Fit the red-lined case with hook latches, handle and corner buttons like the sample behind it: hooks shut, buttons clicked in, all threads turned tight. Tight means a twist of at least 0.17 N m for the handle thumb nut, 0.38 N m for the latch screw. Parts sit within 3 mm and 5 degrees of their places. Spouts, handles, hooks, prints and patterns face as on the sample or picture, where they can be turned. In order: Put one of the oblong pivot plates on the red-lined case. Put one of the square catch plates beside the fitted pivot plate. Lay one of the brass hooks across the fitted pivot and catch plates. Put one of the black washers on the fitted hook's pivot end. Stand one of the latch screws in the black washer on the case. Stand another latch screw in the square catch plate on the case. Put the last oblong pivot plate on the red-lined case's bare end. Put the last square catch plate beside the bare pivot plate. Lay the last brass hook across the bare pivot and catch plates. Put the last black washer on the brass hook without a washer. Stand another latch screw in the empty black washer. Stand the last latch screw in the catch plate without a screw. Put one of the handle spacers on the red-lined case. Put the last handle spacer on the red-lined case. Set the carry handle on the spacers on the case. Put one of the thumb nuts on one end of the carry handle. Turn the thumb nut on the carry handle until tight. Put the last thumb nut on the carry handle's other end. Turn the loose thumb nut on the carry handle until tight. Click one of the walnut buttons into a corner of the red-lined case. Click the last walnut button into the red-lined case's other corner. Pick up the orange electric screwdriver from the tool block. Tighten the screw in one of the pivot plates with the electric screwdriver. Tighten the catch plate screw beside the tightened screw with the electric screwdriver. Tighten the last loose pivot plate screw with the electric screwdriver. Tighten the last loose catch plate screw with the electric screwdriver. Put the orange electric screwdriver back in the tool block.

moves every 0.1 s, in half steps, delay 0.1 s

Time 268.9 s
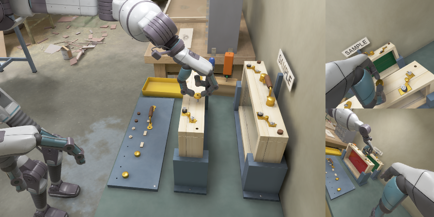C538 R430608340528596510590470532119t521486652i530630654m506630655e281555321 L524628430502600494401503516008t525464634i526424635m509445583e440581539

hold
L500502500
L500502500
L500504500
L500504500
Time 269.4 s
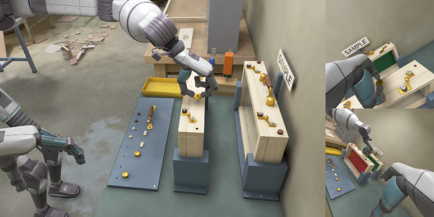C538 R429608340528596510590470532119t521486652i530630654m506630655e281555321 L524629430502600494401503516008t525464634i526424635m509445583e440582539

L500506500
L500508500
L500510500
L500508500
L500508500e500496500
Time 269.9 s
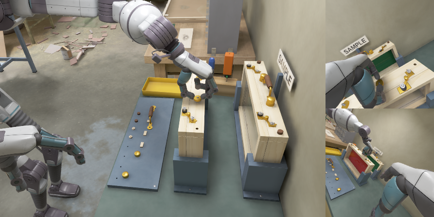C538 R430609340528596510590470532119t521486652i530630654m506630655e281555321 L524631430502600494401503516008t525464634i526424635m509445583e440583539

L500508500
L501508501
L500510500
L500508500
L500508500
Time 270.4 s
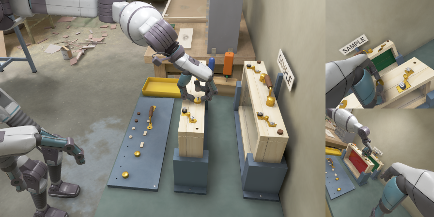C538 R430609340528596510590470532119t521486652i530630654m506630655e281555321 L524633430502600494401503516008t525464634i526424635m509445583e440583539

L500510500
L500500500t500496498
L500498500
hold
Lm500500499
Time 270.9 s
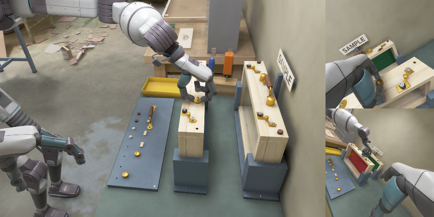C538 R430609340528596510590470532119t521486652i530630654m506630655e281555321 L524634430502600494401503516008t525463633i526424635m509445583e440583539

hold
hold
Lt500497499i500502499
Lt500499500i500501500
Lt500501500i500499500
Lm500500501
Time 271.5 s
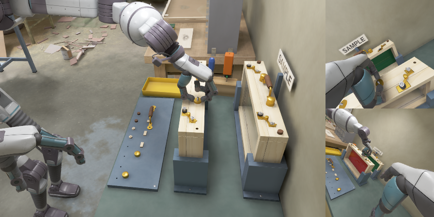C538 R430608340528596510590470532119t521486652i530630654m506630655e281555321 L524633430502600494401503516008t525463633i526423635m509445582e440583539

Lt500502500i500498500
Lt500503500i499495500m500501505
Lm500501507
Lt500501500m500500507
Lm500500505
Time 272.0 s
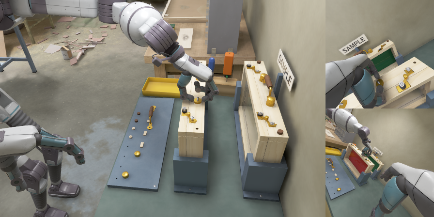C538 R429608340528596510590470532119t521486652i530630654m506630655e281555321 L524633430502600494401503516013t525466633i526418635m509446588e440583539

hold
Lm500500502
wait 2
L500492500t500501500i500498500
L500482500
L500468500
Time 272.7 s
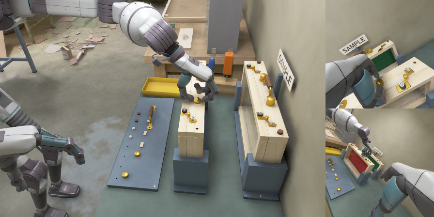C538 R430609340528596510590470532119t521486652i530630654m506630655e281555321 L524632430502600494401503516014t525466633i526417635m509446593e440582539

L497460503
L480452508
L457454519e504476538
L433464532501498501500e501482558
L415478542e498492569
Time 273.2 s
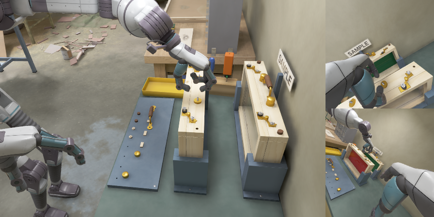C538 R430609340528595511590470532119t521486652i530630654m506630655e281555321 L518621433503600494401504515015t525467633i526416635m509446593e440577547

L405488546501498501500e497498571
L403494544503498503500e494500565
L403496544e491502559
L403496544e490500558
L406504550503498503500e490504558
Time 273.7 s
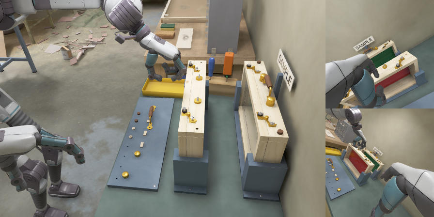C538 R430608340528595510590470532119t521486652i530630654m506630655e281555321 L490618446503600494401504514015t525467633i526416635m509446593e438578565

L413516557e487510558
L430534566504498504500e482516562
L450552572e477522568
L471570573504498504500e474532568
L492576572e471534565
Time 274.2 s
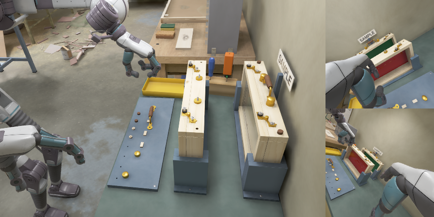C538 R429608340528595510590470532119t521486652i530630654m506630655e281555321 L474626461502600497401503512015t525467633i526416635m509446593e433583583

L504582569503498503500e470534561
L509582567e468534559
L511582565501498501500e468532556
L511584565501498501500e467532552
L509586561501498501500e467532546
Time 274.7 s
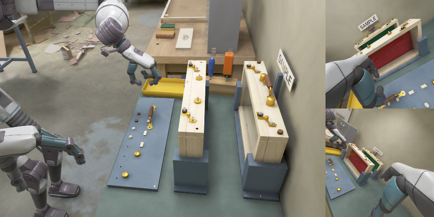C538 R429609340528595510590470532119t521486652i530630654m506630655e281555321 L475648479501600498401501511015t525467633i526416635m509446593e424592598

L509590552e470532538
L505598537e477538520
L504600521501498499500e483542506
L500596508e489542494
L499584501500498500500e492540489
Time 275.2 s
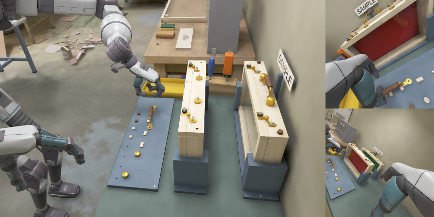C538 R429608340528595510590470532119t521486652i530630654m506630655e281555321 L477674490500600500400500509015t525467633i526416635m509446593e418602602

L500562500e494528491
L500538500500500500500
L500516500
hold
hold
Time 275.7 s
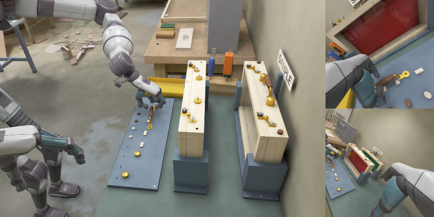C538 R430608340528596510590470532119t521486652i530630654m506630655e281555321 L477686490500600500400500509015t525467633i526416635m509446593e418606601

L500500500
L500502497
L499504490
L496508482
L497514480
L499520484
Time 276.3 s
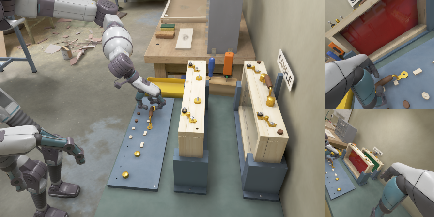C538 R429608340528596510590470532119t521486652i530630654m506630655e281555321 L476687487500600500400500509015t525467633i526416635m509446593e418608598

L500520492
L499516496
hold
L500502500
hold
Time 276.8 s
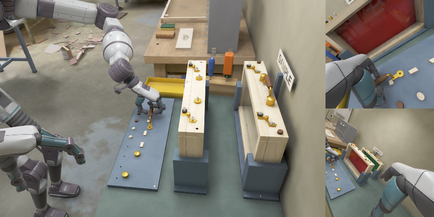C538 R429608340528596510590470532119t521486652i530630654m506630655e281555321 L476691486500600500400500509015t525467633i526416635m509446593e418610597

hold
Lt500498500i500502500
Lt500495500i501505500
hold
Li500505500
Li500505500
Li500505500
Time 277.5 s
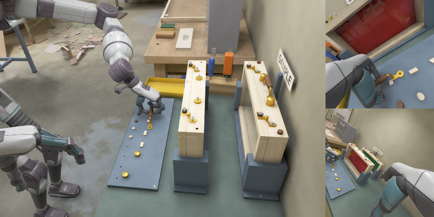C538 R429608340528596510590470532119t521486652i530630654m506630655e281555321 L476691486500600500400500509007t525462633i526422635m509446593e418610597

Lt500498500i501505500
Lt500501500i500500499
Lt500498498i501502498m500500499
Lt500494497i501506497m500500496
Lt501491496i502509496
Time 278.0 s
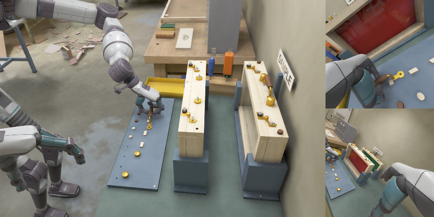C538 R429609340528596510590470532119t521486652i530630654m506630655e281555321 L476691486500600500400500509005t525462633i527425635m509446592e418610597

Li501508497m500500496
Lt501491497i501508497m500500496
Lm500500496
Lm500500496
L500498500m500500496
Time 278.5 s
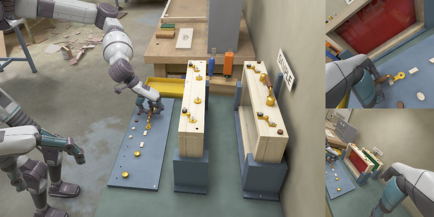C538 R430608340528596510590470532119t521486652i530630654m506630655e281555321 L476691486500600500400500509003t524460632i527427635m509446585e418610597

L500494500
L500488500i502509496m500500496
L500480500
L500470500e507480504
L500448500m500498499e508470506
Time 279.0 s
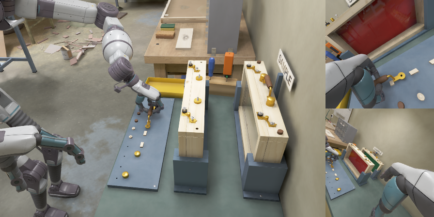C538 R430609340528596510590470532119t521486652i530630654m506630655e281555321 L476687486500600500400500509003t524460633i528427635m509446580e419608598

L500426500e508464509
L500408497e511458509
L499402493e514456503
L499398484e518456493
L497398475e521456485
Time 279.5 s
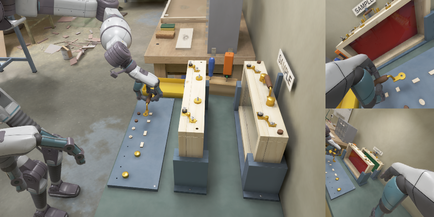C538 R430608340528595510590470532119t521486652i530630654m506630655e281555321 L476665485500600500400500509004t524460633i528428635m509444579e422597599

L495402469e524458476
L496398467e526456472
L495400466e526456469
L496400465e524454465
L498402463e523454463
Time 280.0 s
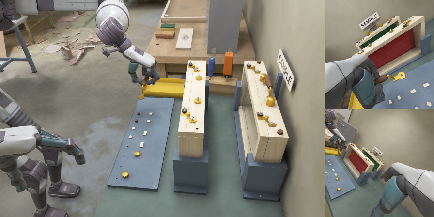C538 R430609340528596510590470532119t521486652i530630654m506630655e281555321 L475639476500600500400500509004t524460633i528428635m509444579e428586592

L502404462e524454459
L517412461t503491497e524456454
L537418455e525458448
L561440454e522466445
L581468457e519480445
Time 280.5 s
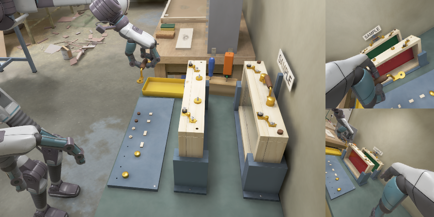C538 R429608340528596510590470532119t521486652i530630654m506630655e281555321 L480615465500600500400500509004t525460633i528428635m509444579e435575579

L595490463e516490445
L601504466e515498444
L601510468e513502445
L598512468e512502444
L598514468e510502439
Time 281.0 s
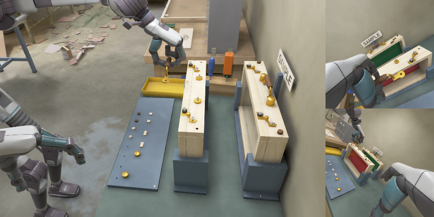C538 R430609340528596510590471532119t521486652i530630654m506630655e281555321 L508614455498600500400498509004t525460633i528428635m509444579e439573564

L596518470e508504436
L579526475
L558528482
L534528492
L516522499
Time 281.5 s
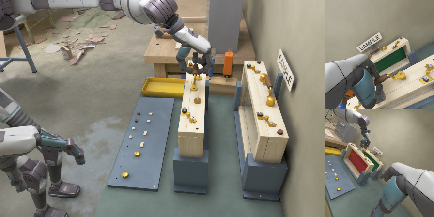C538 R430609340528596510590471532119t521486652i530630654m506630655e281555321 L526619449499600500400499509004t525460633i528428635m509444579e440575550

L504516501
L501510501
L500506500
hold
hold
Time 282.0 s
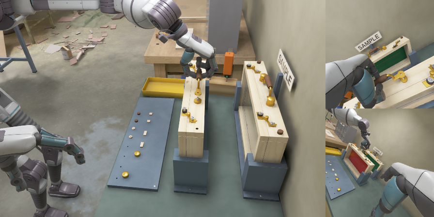C538 R429608340528596510590470532119t521486652i530630654m506630655e281555321 L527622449500600500400500509004t525460633i528428635m509444579e440577550

hold
L499502501501502499500
L499504501
L501506501501502499500
L501506501501500499500
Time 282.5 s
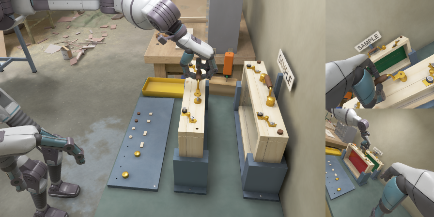C538 R429608340528596510590470532119t521486652i530630654m506630655e281555321 L527623449501600501401501510004t525460633i528428635m509444579e440577550

L500506500504500499500
L500506500
hold
hold
hold
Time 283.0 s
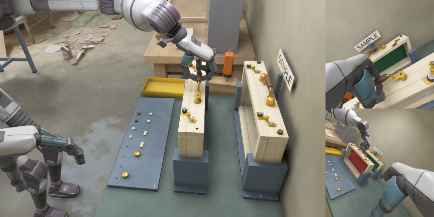C538 R430608340528596510590470532119t521486652i530630654m506630655e281555321 L527624450501600502401501510004t525460633i528428635m509444579e440577550

hold
L500500500
L500502500t502491496i501507497
hold
L500502500
L500502500
L499504499
L499504499
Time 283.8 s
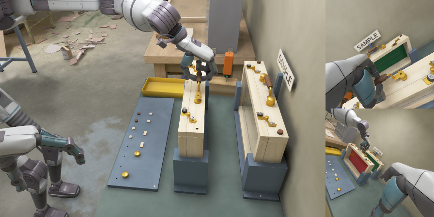C538 R430608340528596510590470532119t521486652i530630654m506630655e281555321 L527625449501600502401501510004t526460633i528428635m509444579e440578550

L500504500
L500506500
L500508500
L500508500
L500508500
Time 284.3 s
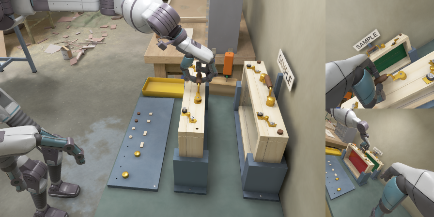C538 R430609340528596510590470532119t521486652i530630654m506630655e281555321 L527627449501600503401501510004t526460633i528428635m509444579e440579550

L500508500
L500508500e500498503
L500508500e500498503
L499508501e500502503
L500498500
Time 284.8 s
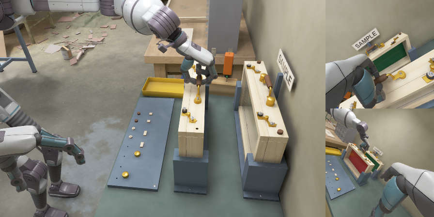C538 R429608340528595510590470532119t521486652i530630654m506630655e281555321 L527629449502600502401501510002t526459632i528428635m509444579e440579550

Lt501492498i501509497
L501494499t501493498
Li501507497
Lt500492498i501507497
Lt500492497i501507497
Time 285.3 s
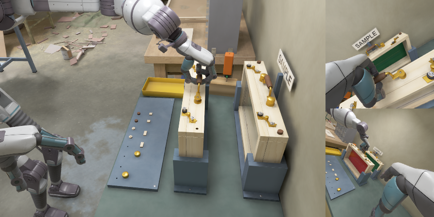C538 R430608340528596510590470532119t521486652i530630654m506630655e281555321 L527628450501600503401501510000t527456632i528432634m509443578e440579550

Lt500496498i500504498
Lt500500499i500499500
Lt500501500
Lt501502500i500498500
hold
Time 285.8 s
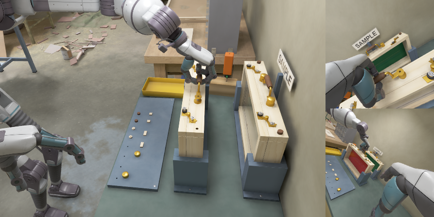C538 R430608340528596510590470532119t521486652i530630654m506630655e281555321 L527628449501600502401501510000t526457633i527431635m509443579e440579550

Lt501502499i500498499
Lt500505499i500495499
Lt499510502i499488500m500501506
Lt498512501i498486500m500502509
Lm500502509
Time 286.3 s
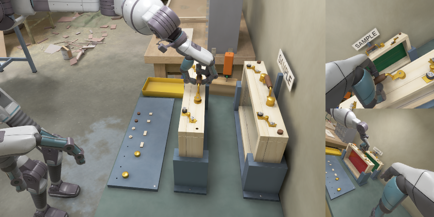C538 R429608340528596510590470532119t521486652i530630654m506630655e281555321 L527628449501600502401501510011t526465633i527422635m509445582e440579550

Lt498501500i499498501m500500507
Lt499497500i500502501m500500505
Lt499496500
Lm499500503
Lm499500503
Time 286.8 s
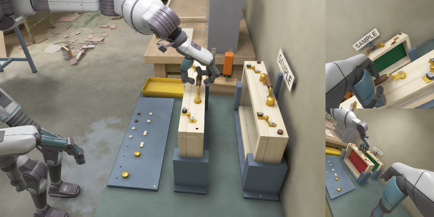C538 R429608340528595510590470532119t521486652i530630654m506630655e281555321 L527628449502600502401501510014t524466633i526418635m508446591e440579550

Lt500499500
Lm500499503
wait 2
L501496501t500502500i499498500
L501486501
L500470500i500499500
L496458499m500500499
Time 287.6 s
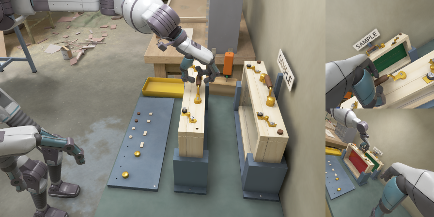C538 R430609340528596510590470532119t521486652i530630654m506630655e281555321 L527626450501600503401501510016t524467633i525416636m508445594e440577550

L477452500
L452454502
L425464504500502500500e498484538
L405478503e495488544
L394488503e495496541
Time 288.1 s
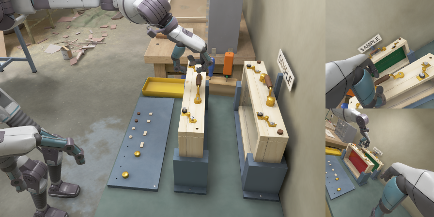C538 R430609340528595510590470532119t521486652i530630654m506630655e281555321 L515615450502600502401502511016t524467633i526416636m508445594e440573558

L392492502e495502535
L392498502500502503500e495504530
L393496499e494502525
L393504499e496506518
L397518495e499512507
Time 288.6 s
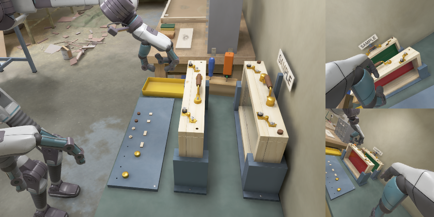C538 R430608340528595510590470532119t521486652i530630654m506630655e281555321 L486613450503600501401502512016t524467633i526416636m508445593e438574566

L411546486501502504500e500526494
L427568477e500538486
L451588470500502503500e497548477
L473596464e497550472
L488602465e496552470
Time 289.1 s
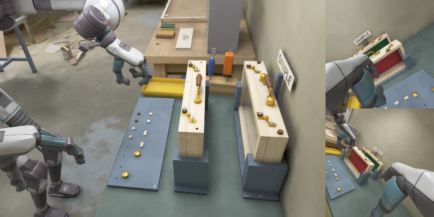C538 R429608340528595510590470532119t521486652i530630654m506630655e281555321 L467629444502600501401501513016t524467633i526416636m508445593e438584562

L492604466499500501500e495556472
L493600465499502501500e493554470
L495602466e490554470
L495602469e489554472
L496602473497502500500e486554477
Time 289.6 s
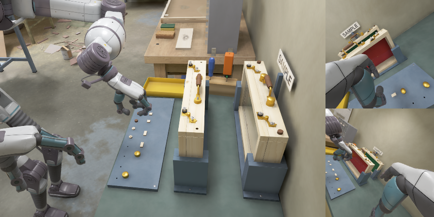C538 R430608340528596510590470532119t521486652i530630654m506630655e281555321 L465656435500600501401500514016t524467633i526416636m508445593e436599553

L496606482e485556484
L499604490e483552489
L499600496e482548493
L500586497e483542494
L500562500e487530498
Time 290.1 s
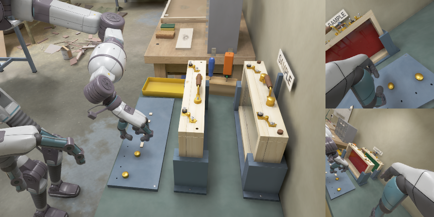C538 R430608340528596510590470532119t521486652i530630654m506630655e281555321 L465684431500600501401500515016t524467633i526416636m508445593e432612549

L500542503
L501516501
hold
L500500500
L500500500
